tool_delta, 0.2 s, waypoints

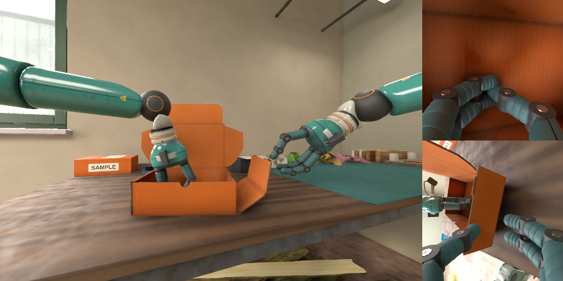R 181 53 370, -80 58 18, 60 76 26, 28, tips 0 -23 146, 12 22 147, -12 22 147. L -77 144 364, 23 96 15, 97 -23 -1, 0, tips 0 2 143, 12 -2 144, -12 1 143. Base. Head 0 0. Camera 161, 0 0 100, 100 0 0

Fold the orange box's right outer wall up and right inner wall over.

R493507538505500500501t500500500i500500500m500500500 L496495516502499500500t500483491i500512494m500512495 B500500500
